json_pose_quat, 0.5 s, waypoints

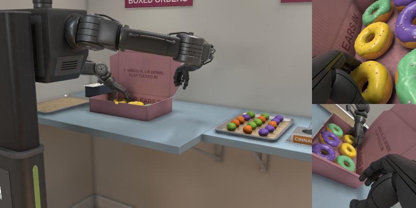R 566 -252 1004, 6 17 -98, 31 93 18, 34, tips 13 16 104, 18 63 106, 3 63 105, -11 63 102, -23 65 92. L 594 118 868, 0 0 -100, -59 81 0, 70, tips 13 3 104, 17 -81 105, 4 -79 105, -11 -76 102, -23 -75 92. Base. Camera -760 -1003 1262, 81 54 -22, 55 -83 0
{"right": {"position": [0.566, -0.252, 1.004], "rotation": [0.015, 0.159, 0.983, 0.087], "gripper": 0.034, "thumb": [0.013, 0.016, 0.104], "index": [0.018, 0.063, 0.106], "middle": [0.003, 0.063, 0.105], "ring": [-0.011, 0.063, 0.102], "little": [-0.023, 0.065, 0.092]}, "left": {"position": [0.594, 0.118, 0.868], "rotation": [0.000, -0.309, 0.951, -0.001], "gripper": 0.070, "thumb": [0.013, 0.003, 0.104], "index": [0.017, -0.081, 0.105], "middle": [0.004, -0.079, 0.105], "ring": [-0.011, -0.076, 0.102], "little": [-0.023, -0.075, 0.092]}, "base": [0.000, 0.000, 0.000]}

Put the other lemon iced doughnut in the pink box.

{"right": {"position": [0.572, -0.251, 1.012], "rotation": [-0.014, 0.205, 0.971, 0.123], "gripper": 0.036, "thumb": [0.013, 0.015, 0.104], "index": [0.017, 0.063, 0.106], "ring": [-0.011, 0.064, 0.102]}, "left": {"position": [0.592, 0.117, 0.867], "gripper": 0.067, "thumb": [0.013, 0.001, 0.105], "index": [0.017, -0.081, 0.104], "middle": [0.004, -0.082, 0.105], "ring": [-0.011, -0.079, 0.102], "little": [-0.024, -0.079, 0.090]}}
